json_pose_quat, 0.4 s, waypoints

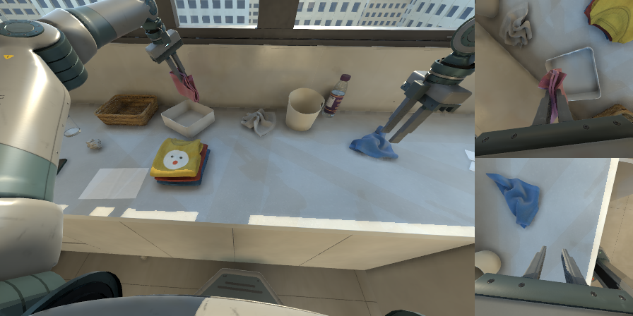R 578 -441 203, 0 0 -100, -100 0 0, 40. L 860 327 235, 31 -17 -94, -73 59 -35, 14. Base. Head 6 48. Camera 135 7 526, 67 7 -74, 10 -99 0
{"right": {"position": [0.578, -0.441, 0.203], "rotation": [0.000, -0.708, 0.706, 0.002], "gripper": 0.040}, "left": {"position": [0.860, 0.327, 0.235], "rotation": [0.104, -0.431, 0.885, -0.145], "gripper": 0.014}, "base": [0.000, 0.000, 0.000], "head": [0.100, 0.829]}

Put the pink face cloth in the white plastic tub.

{"right": {"position": [0.577, -0.441, 0.203]}, "left": {"position": [0.882, 0.337, 0.226], "rotation": [0.095, -0.500, 0.846, -0.161], "gripper": 0.011}}
